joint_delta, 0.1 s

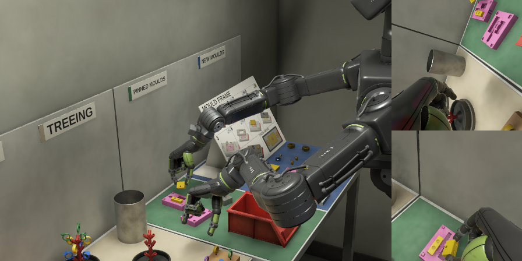R joints 68 20 -82 70 49 -55 73, 623 -44 76, -7 32 -95, 98 -15 -12, 13, tips 15 27 124, 15 65 125, 7 45 63, -10 42 56, -22 42 51. L joints 64 54 -88 120 20 -74 44, 485 241 103, 21 45 -87, -91 40 -1, 50, tips 15 -2 125, 15 -91 125, 7 -44 74, -10 -40 66, -22 -39 59. Torso joints 466. Base. Camera 125 1388 847, 27 -89 -37, -96 -28 -4

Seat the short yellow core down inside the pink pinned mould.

R512477468534390424596487t501511497i502491497m500500500r500500500l500500500 Lt500501500i500500500m500500500r500500500l500500500 B500500500
